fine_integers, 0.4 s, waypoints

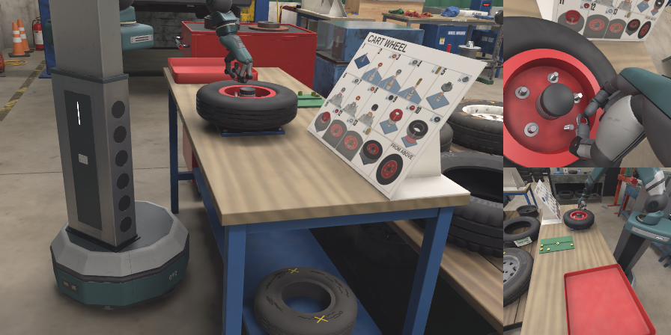R -16 -554 948, 4 23 -97, -16 -96 -24, 7, tips 18 31 107, 18 61 108, 7 45 64. Base. Camera -1222 -1315 1261, 80 46 -39, 51 -86 5
-1576,-55436,94762,-28911,2452,-345,660,1774,3122,10671,1811,6088,10847,659,4477,6427,0,0,0

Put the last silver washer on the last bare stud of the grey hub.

-2230,-55393,92307,-28876,2530,-336,0,1762,3427,10458,1902,5526,10594,659,4479,6417,7,0,-5
